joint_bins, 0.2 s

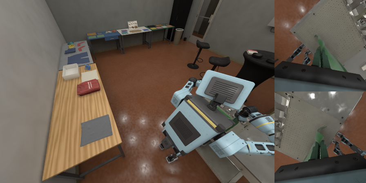R joints 122 37 -90 111 -87 91 -57, 469 -144 241, 12 0 -99, -75 -65 -9, 5. L joints 111 31 -77 110 86 -101 116, 467 108 241, 14 0 -99, 62 -78 8, 5. Torso joints 442. Base. Camera -663 -175 1187, 28 63 -72, 91 -41 0

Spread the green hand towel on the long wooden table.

139 123 135 126 135 136 130 0 148 132 124 129 142 128 130 0 128 128 128 128
